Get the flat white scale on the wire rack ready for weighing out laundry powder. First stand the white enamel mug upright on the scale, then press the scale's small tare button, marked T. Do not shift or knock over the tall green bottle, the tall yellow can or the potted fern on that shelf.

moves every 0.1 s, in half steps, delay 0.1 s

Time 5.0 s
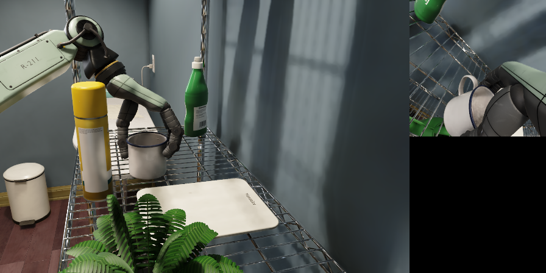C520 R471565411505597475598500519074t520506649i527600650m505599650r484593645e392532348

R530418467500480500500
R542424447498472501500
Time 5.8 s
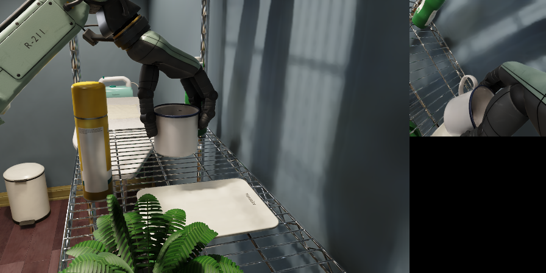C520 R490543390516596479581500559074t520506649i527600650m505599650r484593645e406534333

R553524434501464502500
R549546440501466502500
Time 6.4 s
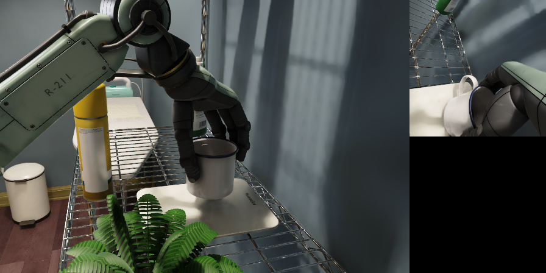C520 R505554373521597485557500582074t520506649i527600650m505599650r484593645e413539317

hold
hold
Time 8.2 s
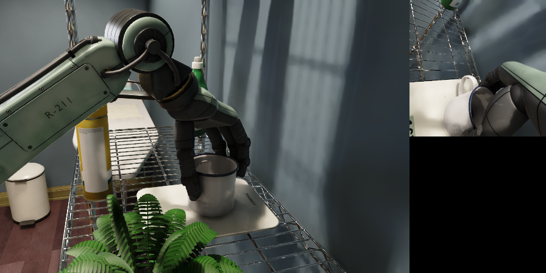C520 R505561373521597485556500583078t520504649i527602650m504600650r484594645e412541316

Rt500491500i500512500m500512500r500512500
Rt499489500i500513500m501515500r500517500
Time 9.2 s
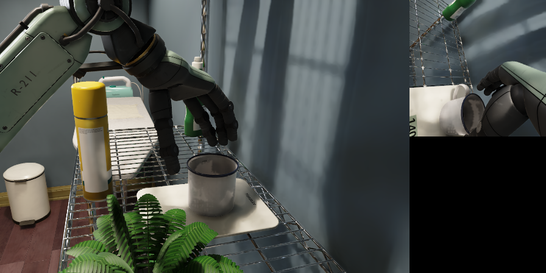C520 R496547371534593483553496585106t520493649i527619650m505619650r484619646e407546317

R430524442485494474500
R435540438486494475500
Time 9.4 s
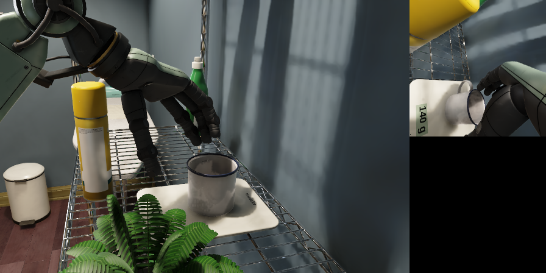C520 R489546366544588481550494586106t520493649i527619650m505619650r484619646e399554314

R442550439487494477500
R449554443487496479500
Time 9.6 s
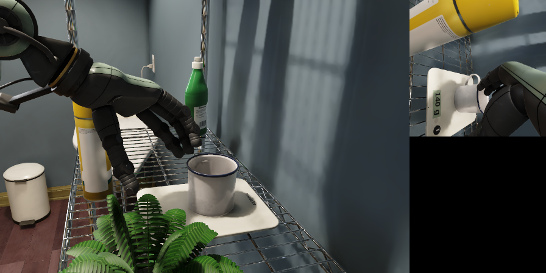C520 R482550359553582478548493588106t520493649i527619650m505619650r484619646e390563309

R457552450489496483500
R472536468491498488500
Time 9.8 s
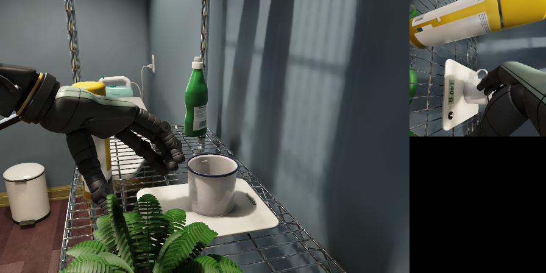C520 R476556353560576476545493589106t520493649i527619650m505619650r484619646e380570303

R490516487
R499502498
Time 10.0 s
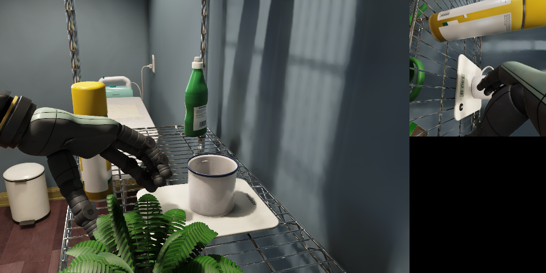C520 R473560348564572474544493590106t520493649i527619650m505619650r484619646e373574298

hold
hold
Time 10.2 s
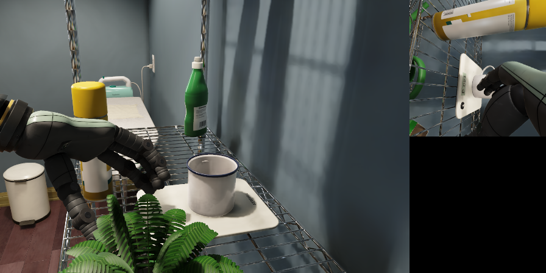C520 R473560348565572474544493590106t520493649i527619650m505619650r484619646e372574298

Rt508505501i500504499m500501500
Rt543530500i501514495m500512499r499505499
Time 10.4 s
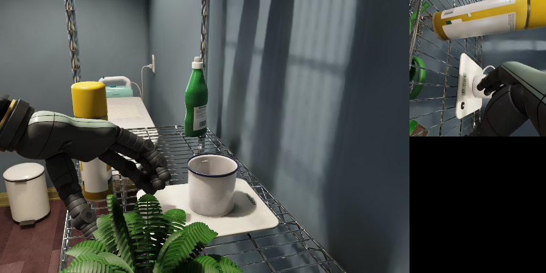C520 R473560348564572473544494590106t520493649i527619650m505619650r484619646e373574298

Rt567564483i504537481m500526496r498517495
Rt559591459i506545470m500553480r496537486
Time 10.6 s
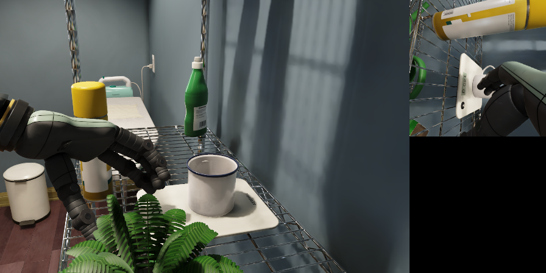C520 R473560348564572473544494590103t534501651i528624649m505622650r484620645e373574298

Rt514597444i506533475m500546478r495544477
Rt483569456m501527484r496533478
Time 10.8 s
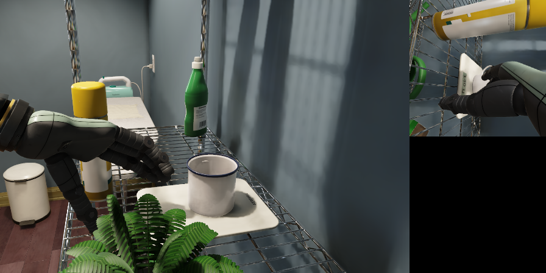C520 R473560348564572473544494589080t588553634i531654633m505650645r482639640e373574298

Rt481534478i501507493m501511490r498511491
Rt490510494i498498503m500502497
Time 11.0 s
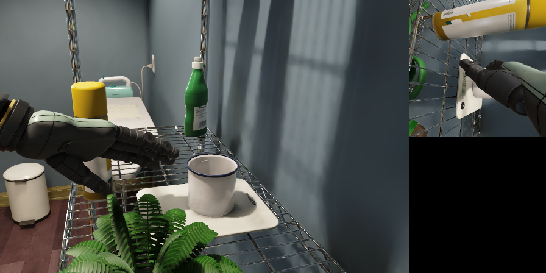C520 R473560348564572473544494589042t585610597i534668620m505676629r479667623e373574298

Rt497491508i491471524m499470517r500483513
Rt490474515i488431536m499413519r503435522
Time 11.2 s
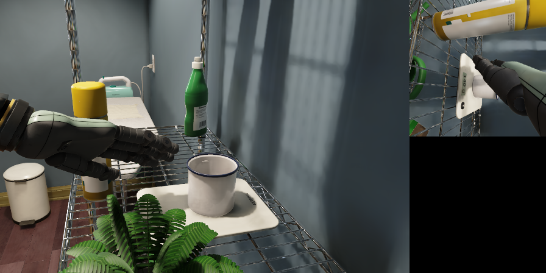C520 R473560348564572473544494589035t576620591i534670618m506679626r478668622e373574298

Rt477458513i491403525m501384477r507392491
Rt462449499i498420507m503412445r508403452
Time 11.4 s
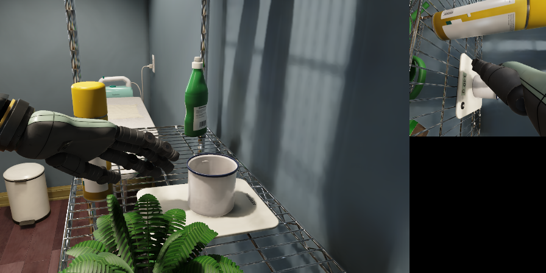C520 R473560348564572473544494589011t571610601i525640643m505641647r479644638e373574298

Rt467459492m502462448r505450439
R500500500t478474492m501493477r502489463
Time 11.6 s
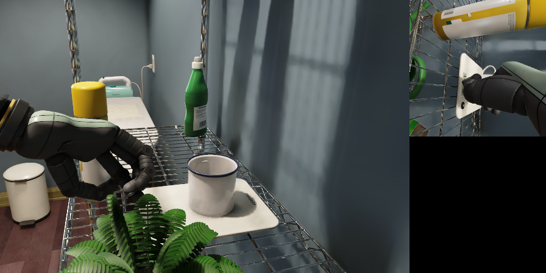C520 R473560348564572473544494589000t551580605i522574653m507559614r485559618e373574298

Rt489489496i501494498m501499494
Rt497498498i500496499r500500496
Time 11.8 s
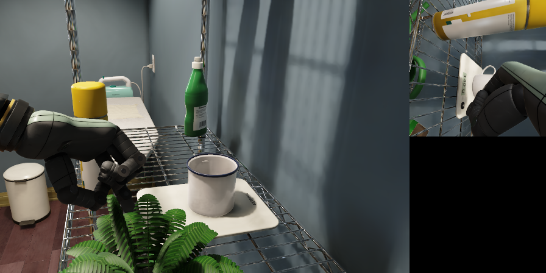C520 R473560348564572473544494590000t533556601i523562650m508553592r487548584e373574298

R510504505504504500500t497498498m500500499
R530510510513512499500t498499498
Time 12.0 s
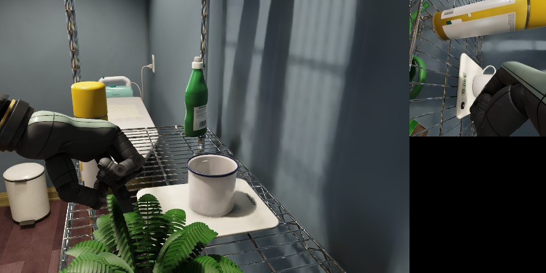C520 R473560348564572473544494590000t529554598i523558649m508552590r487548581e373574298

R542516514516516498500
R543522515514516497500
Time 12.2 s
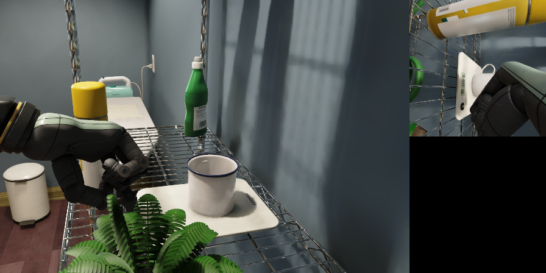C520 R476561349563573474548490587000t528553597i523559649m508552590r487548580e373573299

R534528510510510498500
R523530504506504498500
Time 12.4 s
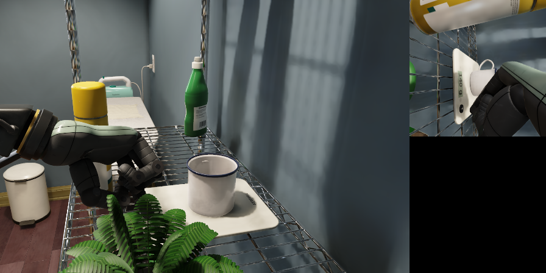C520 R481564351562574474553485583000t527553596i523558649m508552590r487548580e374573299

R512530497
R504528499
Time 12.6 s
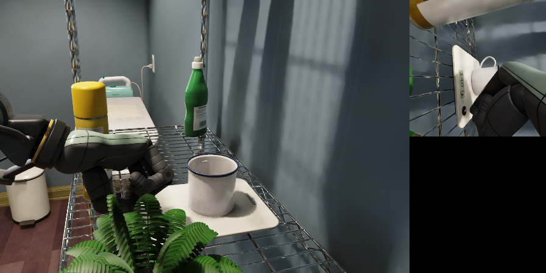C520 R484567351562574474555483582000t527553596i523558649m508552590r487548580e374573299

R500518500
R498512501
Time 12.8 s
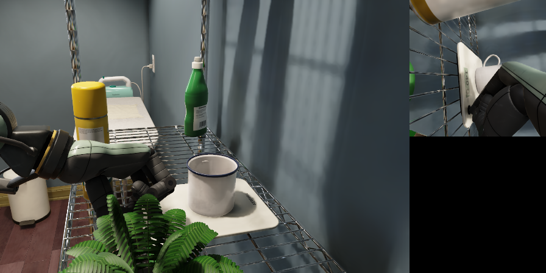C520 R484570351562574474555482582000t527553596i523558649m508552590r487548580e373574298

Ri500499500
hold
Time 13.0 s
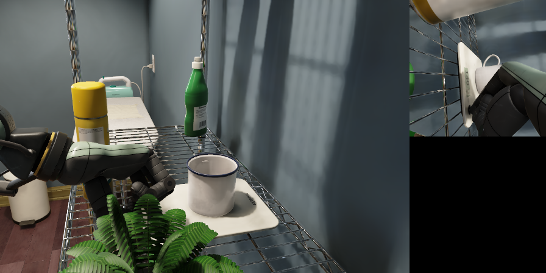C520 R484570351563574474555482582000t527553596i523559649m508552590r487548580e373574298

hold
R494490500497496503500i500499500
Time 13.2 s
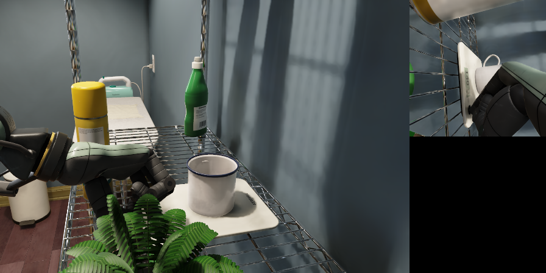C520 R484570351563574475555482582000t527553596i523558649m508552590r487548580e373574298

R480458499493492503500
R463432499488490503500
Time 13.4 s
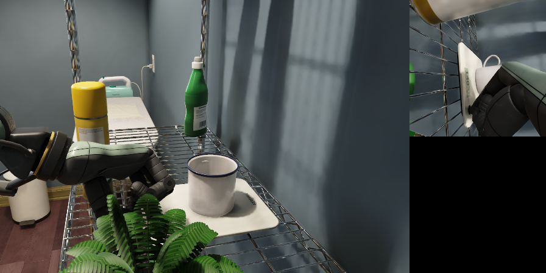C520 R484569351562574475554483583000t527553596i523558649m508552590r487548580e373574298

R442424499488488503500
R432432497488488503500
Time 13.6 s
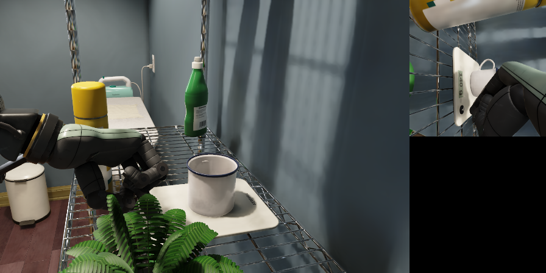C520 R480562351563573474551487585000t527553596i523557649m508552590r487548580e375573299

R436446495488490503500
R456468498492494501500
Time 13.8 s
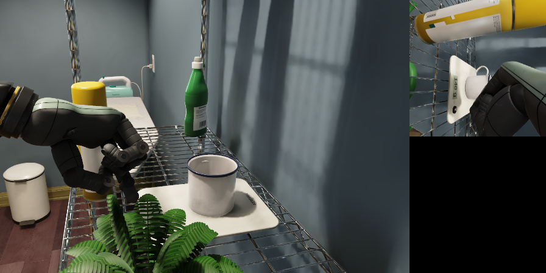C520 R473554351564572474546490588000t527553596i523557649m508552590r487548580e375572301

R483488500496498501500
hold
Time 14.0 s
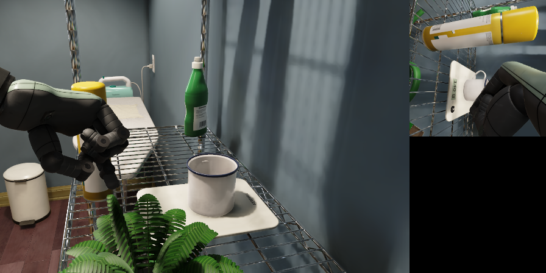C520 R467550350565571474544493590000t527553596i523557649m508552590r487548580e375572302

hold
hold
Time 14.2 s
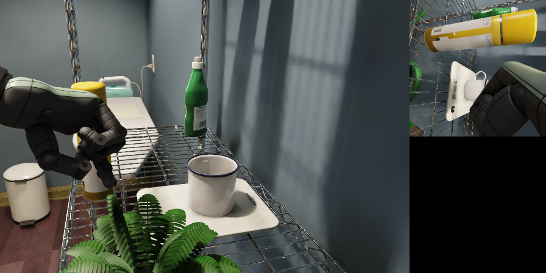C520 R467550350564572473544494590000t527553596i523557649m508552590r487548580e375572302

Rt500500503i499505501m500500501
Rt499498521i499523505m499502516r500499507
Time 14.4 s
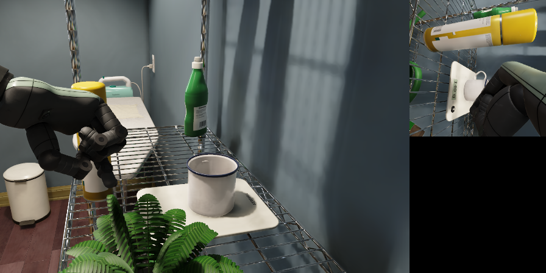C520 R467550350564572473544494590000t527553596i523557649m508552590r487548580e375572302

Rt496478545i500540505m498518541r499504533
Rt493444547i502551501m498554555r497538560
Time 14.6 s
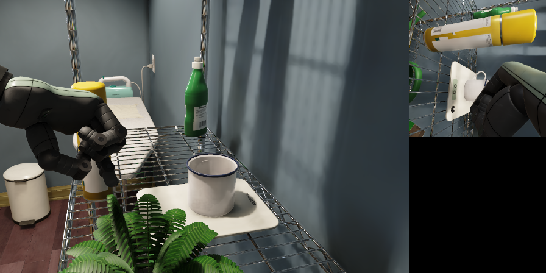C520 R467550350564572473544494590000t527553603i522565651m507552594r487548582e375572302

Rt494439528i505544496m498567541r494571555
Rt497460507i504528495m499553517r498565529
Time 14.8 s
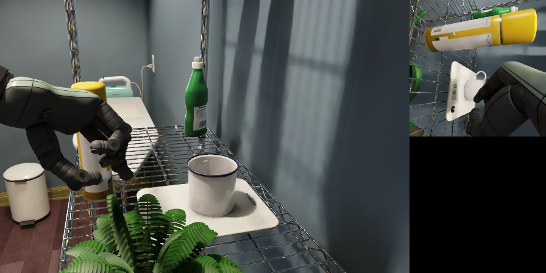C520 R467550350564572473544494590033t523532642i523597654m506571633r485554617e375572302

Rt499483498m500525501r501540505
Rt499493498m500509499r502517498
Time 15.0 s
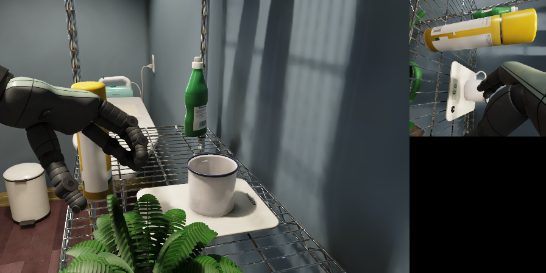C520 R467550350564572473544494590106t520494649i526620651m505617651r482609647e375572302

hold
Rm500501500
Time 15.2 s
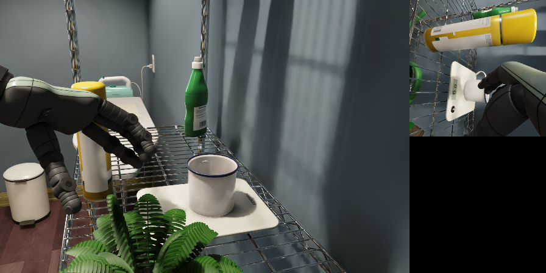C520 R467550350564572473544494590115t520489648i527625649m505625650r484622646e375572302

hold
hold
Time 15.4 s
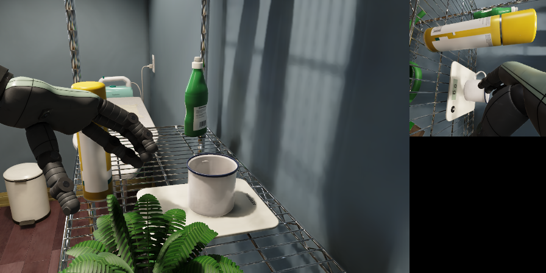C520 R467550350564572473544494590115t519487647i527625649m505626650r484626645e375572302

hold
hold
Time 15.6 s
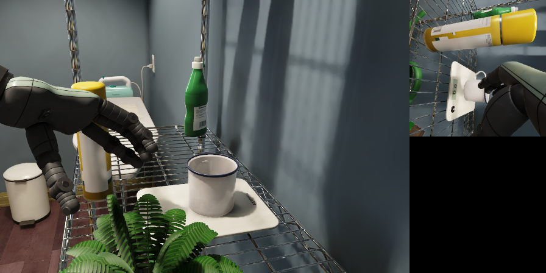C520 R467550350564572473544494590115t519487647i527625649m505626650r484626645e375572302

hold
hold
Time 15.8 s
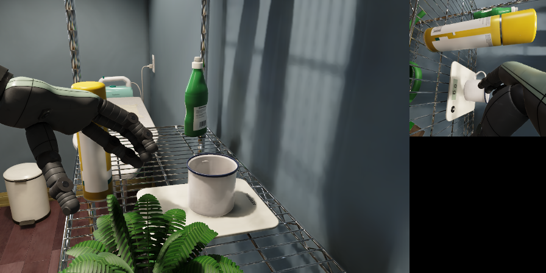C520 R467550350564572473544494590115t519487647i527625649m505626650r484626645e375572302

hold
hold
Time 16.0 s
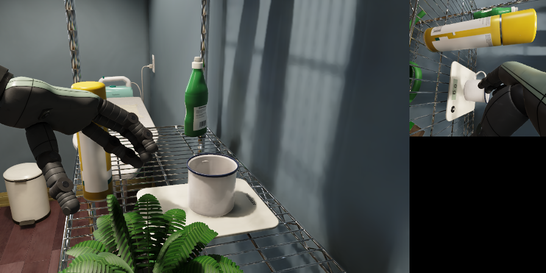C520 R467550350564572473544494590115t519487647i527625649m505626650r484626645e375572302

done
